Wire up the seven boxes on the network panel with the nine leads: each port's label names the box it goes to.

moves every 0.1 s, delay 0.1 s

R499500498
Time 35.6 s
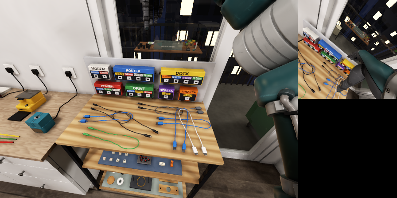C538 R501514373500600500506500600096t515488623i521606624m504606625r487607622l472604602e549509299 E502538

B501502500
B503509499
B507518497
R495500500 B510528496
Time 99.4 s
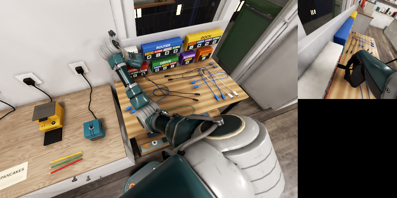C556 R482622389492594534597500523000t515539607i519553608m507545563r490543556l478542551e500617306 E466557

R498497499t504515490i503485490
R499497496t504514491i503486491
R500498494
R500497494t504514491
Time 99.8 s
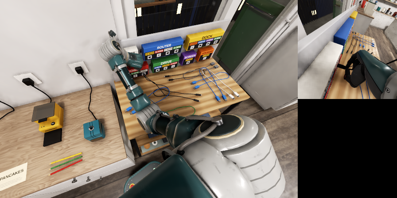C557 R482622386491593535597500524000t516538607i519553609m507545562r490543556l478542551e501619302 E466557

R500497494t503513491
Ri503487491
Rt503513492
R501498495i503487492
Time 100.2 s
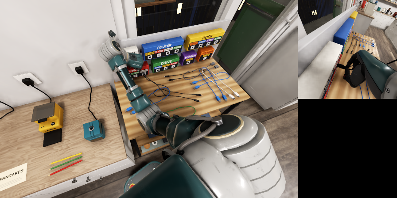C557 R483622385491593535597500524000t517538608i519553609m507545562r490543556l478542551e502619301 E466557

hold
R500499498
hold
hold
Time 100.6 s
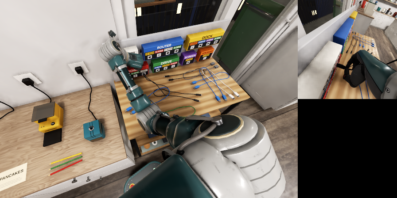C557 R483622386491593535597500524000t518537608i519552609m507545562r490543556l478542551e502619302 E466557

hold
R500499499
hold
hold
hold
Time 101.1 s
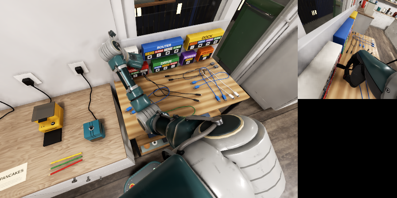C557 R483622386491593535597500524000t518537608i519552609m507545562r490543556l478542551e501619302 E466557

hold
R500498497t501512493i502490493m500500501r500499501l500500501
R500498496t501503497i501499496m500498504r500498503
R500498495t500495498i499509498m500499507r500499505l501498504
Rt500492500i498511499m500498508r500498508l501498507
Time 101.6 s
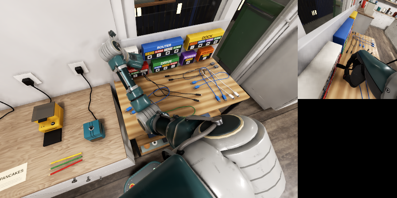C557 R483622385491593535597500524000t518538607i519554608m507544565r490542558l478542552e502619302 E466557

Rt499491501i498511501m499500507r500499506l501498506
Rt500495500i499505501m499500505r500499504l500499504
Rt500499499i500501500
hold
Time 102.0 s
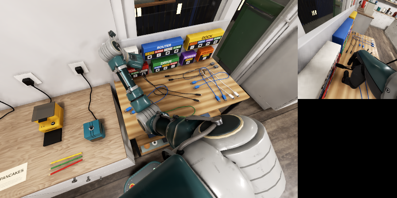C557 R483622385491593535597500524010t518530606i518565608m506543574r490540566l478539559e501619302 E466557

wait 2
R500498499
R500497499
R503494496
R507489490
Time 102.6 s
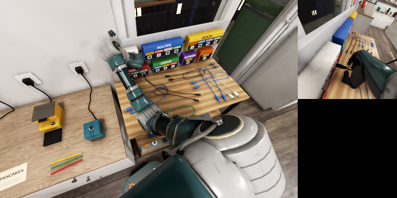C557 R483621385491593535597500524010t518530606i518565608m506543574r490540566l478539559e502619302 E466557

R518489487500497500500
R531492486500492500500
R540498489501487500500
R543503493501483500500
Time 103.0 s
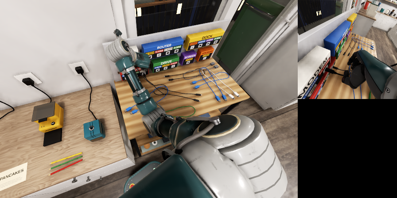C557 R495617380487593534594500534010t518530606i518565608m506543574r490540566l478539559e511625298 E466557

R543506496500482500500
R542507498500482501500
R542508499501481501500e547510486
R542508500501481500500
